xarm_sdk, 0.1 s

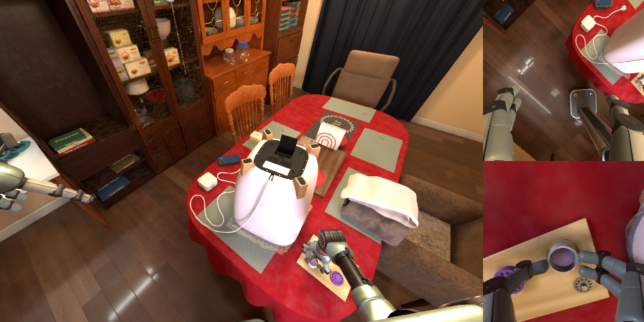R 352 -362 31, 0 0 -100, 92 39 0, 39, tips 0 -29 129, 12 27 130, -12 28 131. L 403 364 591, 24 -7 -97, -10 -99 5, 126, tips 0 75 145, 12 -74 147, -12 -74 147. Base. Camera 133 -10 929, 70 -9 -71, -13 -99 0
right.set_servo_cartesian([351.6, -362.1, 31.0, -179.8, 0.0, 112.6])
right.set_gripper_position(264)
right.move_thumb(0.0, -28.6, 129.4)
right.move_index(11.5, 27.5, 130.5)
right.move_middle(-11.5, 27.8, 130.8)
left.set_servo_cartesian([403.3, 364.3, 590.7, 177.0, -14.5, -5.0])
left.set_gripper_position(850)
left.move_thumb(0.0, 75.2, 145.4)
left.move_index(11.5, -74.1, 146.5)
left.move_middle(-11.5, -74.1, 146.5)
base.move(0.0, 0.0, 0.0)

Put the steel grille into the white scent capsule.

right.set_servo_cartesian([361.1, -370.7, 42.3, -179.9, -0.2, 112.9])
right.set_gripper_position(279)
right.move_thumb(0.0, -30.0, 129.4)
right.move_index(11.5, 28.7, 130.4)
right.move_middle(-11.5, 29.1, 130.8)
left.set_servo_cartesian([403.3, 364.4, 590.7, 177.0, -14.5, -5.0])
base.move(0.2, -0.1, 0.0)
